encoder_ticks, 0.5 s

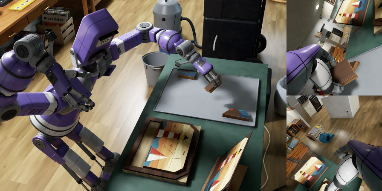R joints 70 123 17 88 118 -96 96, 326 -423 503, 62 53 -57, 40 -85 -35, 96, tips 15 -12 123, 21 106 124, 4 106 125, -13 107 122. L joints 129 67 -95 101 81 -27 -18, 644 248 133, 58 5 -81, -54 77 -35, 49, tips 15 -14 125, 24 -78 125, 6 -78 125, -10 -43 56. Torso joints 349. Base. Camera 793 -1246 1151, -26 76 -59, 95 30 -4
2842,3448,2241,3046,3385,954,3142,96,15,-12,123,21,106,124,4,106,125,-13,107,122,3515,2809,964,3202,2964,1738,1845,49,15,-14,125,24,-78,125,6,-78,125,-10,-43,56,349,0,0,2048

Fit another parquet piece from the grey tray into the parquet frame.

2843,3447,2241,3046,3385,954,3141,96,15,-12,123,21,106,124,4,106,125,-13,107,122,3503,2775,1013,3179,3213,1651,1430,34,16,-37,120,23,-66,124,6,-66,122,-10,-42,56,349,0,0,2048
